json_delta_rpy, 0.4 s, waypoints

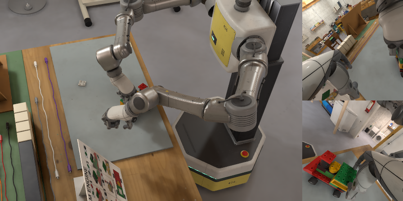R 599 139 116, 0 0 -100, -47 88 0, 29, tips 15 19 122, 17 80 123, 7 49 67, -11 47 60. L 685 296 163, 0 0 -100, -91 43 0, 29, tips 15 -19 123, 17 -82 124, 7 -47 80, -11 -44 71. Base. Camera 900 1288 1518, -22 -61 -76, -96 29 4

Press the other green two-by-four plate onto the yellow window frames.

{"right": {"position": {"x": 5.9, "y": -25.6, "z": 20.5}, "rotation": {"roll": -0.1, "pitch": 0.0, "yaw": -4.0}, "grip": 0.33, "thumb": {"thumb_x": -0.6, "thumb_y": -2.8, "thumb_z": 2.6}, "index": {"index_x": -1.0, "index_y": 5.5, "index_z": 3.9}, "middle": {"middle_x": 0.0, "middle_y": -1.5, "middle_z": 6.5}, "ring": {"ring_x": 0.0, "ring_y": -1.5, "ring_z": 5.0}}, "left": {"position": {"x": 5.7, "y": -31.3, "z": -9.6}, "grip": 0.23, "thumb": {"thumb_x": 0.2, "thumb_y": -2.8, "thumb_z": -0.4}, "index": {"index_x": 0.0, "index_y": 4.0, "index_z": -0.5}, "middle": {"middle_x": 0.0, "middle_y": -0.1, "middle_z": -0.4}, "ring": {"ring_x": 0.0, "ring_y": 0.0, "ring_z": 0.1}}, "base": {"forward": 0.1, "left": 0.0, "turn_left": 0.0}}
